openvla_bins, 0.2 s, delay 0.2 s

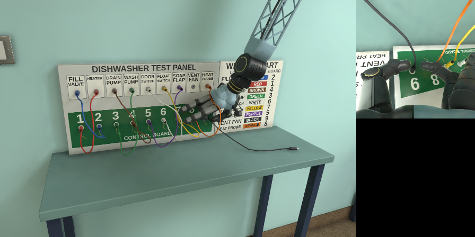R 125 6 1024, -45 66 60, -84 -9 -53, 22, tips 0 -24 157, 30 125 157, 0 22 160, -30 122 159. Camera 450, 3 -94 -34

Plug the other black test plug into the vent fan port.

141 124 126 123 130 137 38 128 128 128 128 128 128 128 128 128 128 128 128
